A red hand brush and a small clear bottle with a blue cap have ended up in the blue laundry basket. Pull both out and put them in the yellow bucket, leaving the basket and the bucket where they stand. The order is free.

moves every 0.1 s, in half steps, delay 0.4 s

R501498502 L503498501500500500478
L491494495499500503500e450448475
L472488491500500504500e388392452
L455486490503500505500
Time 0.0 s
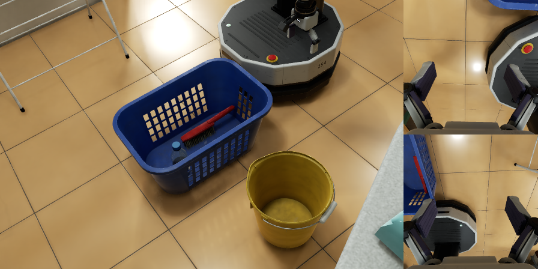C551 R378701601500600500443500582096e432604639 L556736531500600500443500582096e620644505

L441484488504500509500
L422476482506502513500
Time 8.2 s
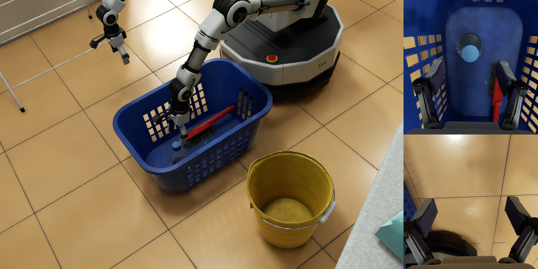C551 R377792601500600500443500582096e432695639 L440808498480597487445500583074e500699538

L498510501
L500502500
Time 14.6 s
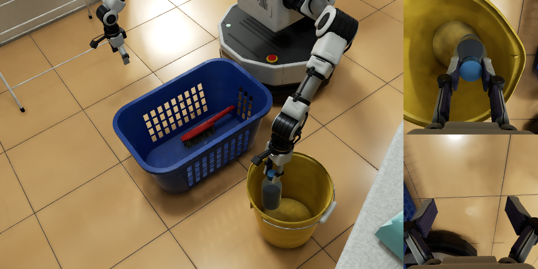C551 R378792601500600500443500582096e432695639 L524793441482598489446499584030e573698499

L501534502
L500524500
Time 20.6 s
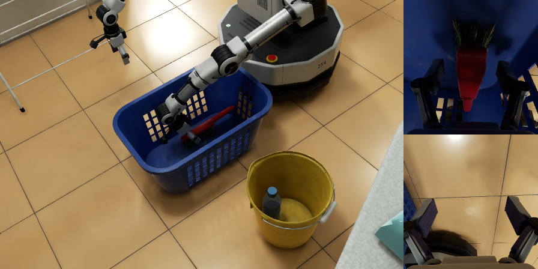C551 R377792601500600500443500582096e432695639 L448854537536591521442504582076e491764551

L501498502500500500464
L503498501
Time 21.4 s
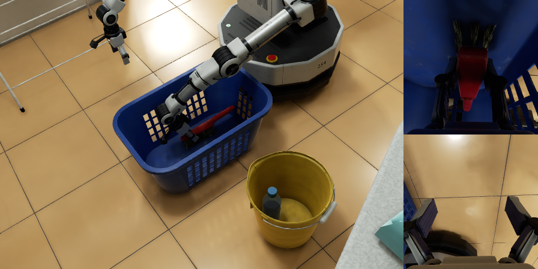C551 R377792601500600500443500582096e432695639 L448854537536591521442504582035e492766552

L505496502
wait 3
L509476491
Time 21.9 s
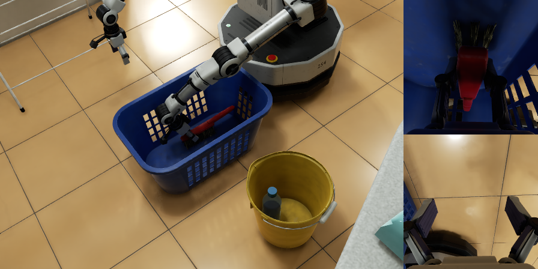C551 R377792601500600500443500582096e432695639 L448854537536591521442504582035e492766552

L519452480
L526426470
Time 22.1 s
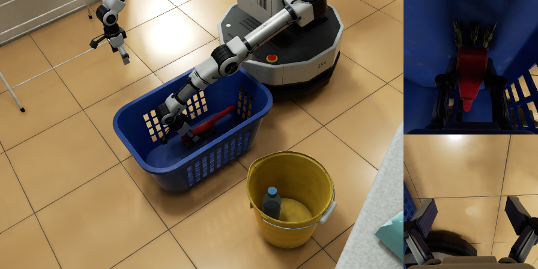C551 R377792601500600500443500582096e432695639 L448854537536591521442504582035e491764551

L530414466
L534404459
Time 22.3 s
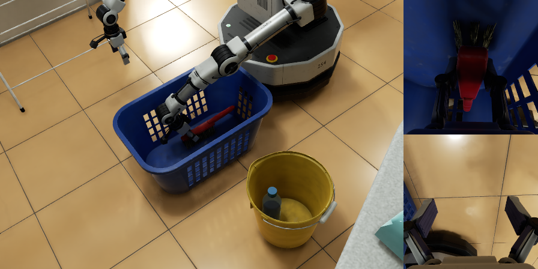C551 R377792601500600500443500582096e432695639 L448854537536591521442504582035e491764551

L536404459
L535406457
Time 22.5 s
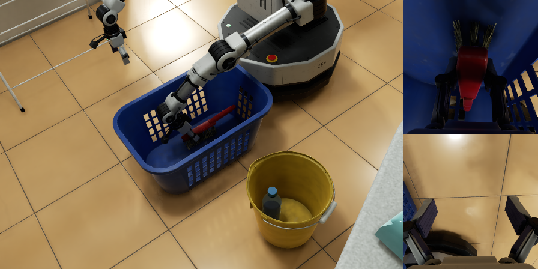C551 R377793601500600500443500582096e432695639 L450851535535591521442504582035e489753549

L536406454500500500500
L536408454
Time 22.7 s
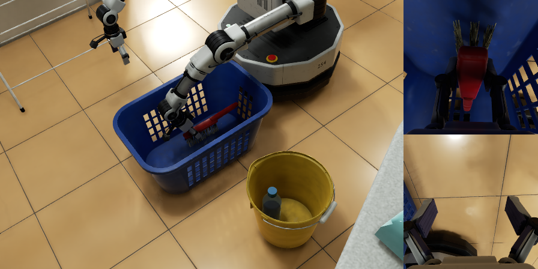C551 R377792601500600500443500582096e432695639 L452844532535591520442504582035e489740546

L537410453498498501500
L541412451498496501500
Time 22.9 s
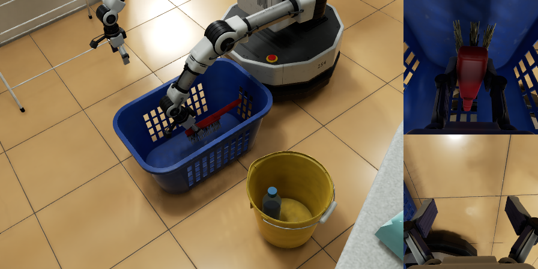C551 R377792601500600500443500582096e432695639 L457831526535591520442504582035e490729543

L540414450497496504500
L541416447497498504500
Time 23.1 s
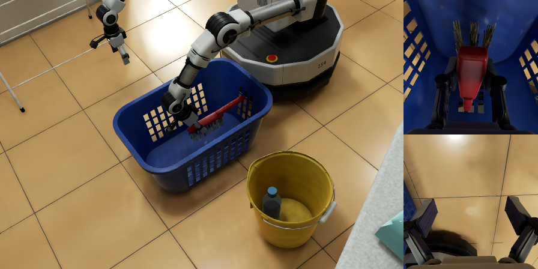C551 R377792601500600500443500582096e432695639 L461822521534592520442504581035e492718540

L543418446495496504500
L546422443494494505500
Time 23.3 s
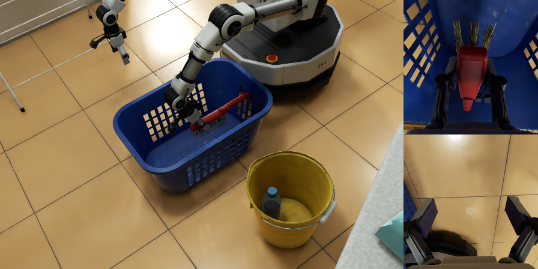C551 R377792601500600500443500582096e432695639 L465812516533592520442504581035e496709538

L548426439494494505500
L551430436493494508500
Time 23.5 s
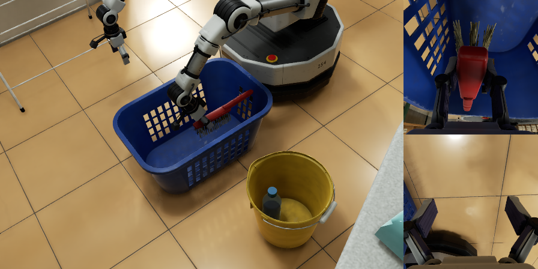C551 R377792601500600500443500582096e432695639 L469803511531593520440503580035e501701535

L555434434489492510500
L557438428486490513500
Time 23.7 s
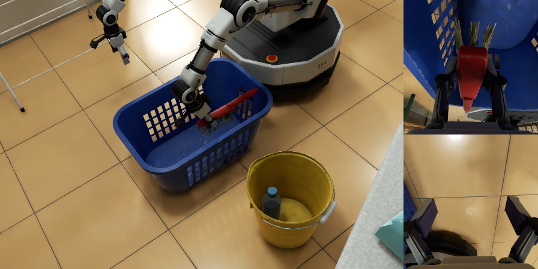C551 R377792601500600500443500582096e432695639 L474795505529594519439503579035e507694532

L558444428486488513500
L559450425485488514500
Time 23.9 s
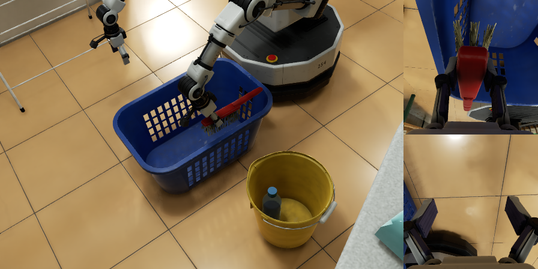C551 R377792601500600500443500582096e432695639 L479787499526595517437503578035e515687529

L559454423483488515500
L560456422481488516500
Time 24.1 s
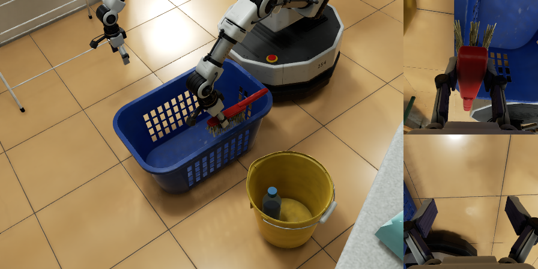C551 R377792601500600500443500582096e432695639 L485780492521597514435503576035e523682525

L559458420479486517500
L560458418476486516500
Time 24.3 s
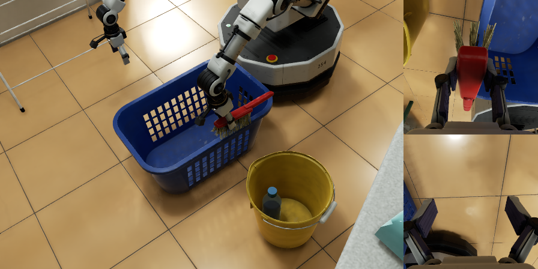C551 R377792601500600500443500582096e432695639 L489776486516598511432502574035e534678521

L560460418476486516500
L560460418475486517500
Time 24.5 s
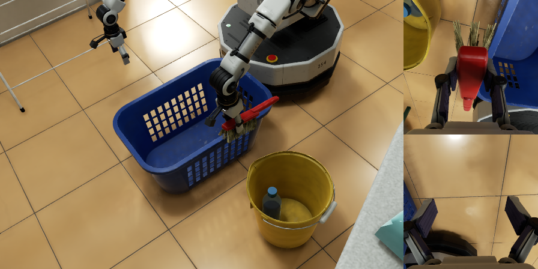C551 R377792601500600500443500582096e432695639 L497770476508600505428502570035e544675518

L560460418475486517500
L560462418475486517500
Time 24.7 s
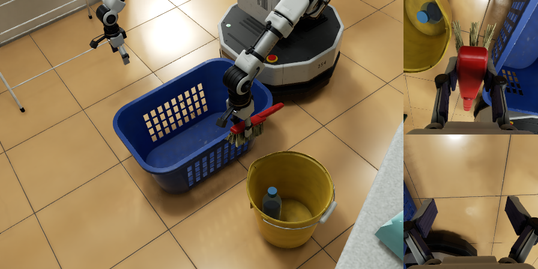C551 R378792601500600500443500582096e432695639 L503766467500600498425502566035e555674515

L560464416473486517500
L559464419472486516500
